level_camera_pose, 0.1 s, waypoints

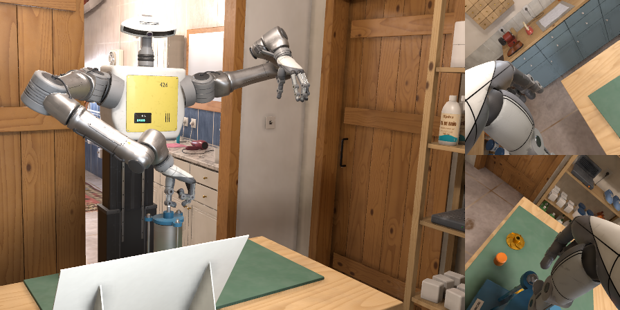R -152 424 1533, 0 100 0, 84 0 54, 9, tips 17 33 122, 18 68 123, 7 47 80, -11 44 71. L 202 73 1780, 0 100 0, -56 0 83, 104, tips 9 10 133, 25 -112 135, 7 -113 135, -11 -113 131. Base. Camera 626, 1 16 99, 100 -4 0
R462606633500600500584500554009t500500500i500500500m500500500r500500500 L551518695500600500444500583104t500500500i500500500m500500500r500500500 B500500500

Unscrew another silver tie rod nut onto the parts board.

R462609633500600500584500555004t500502500i500498499r500499500
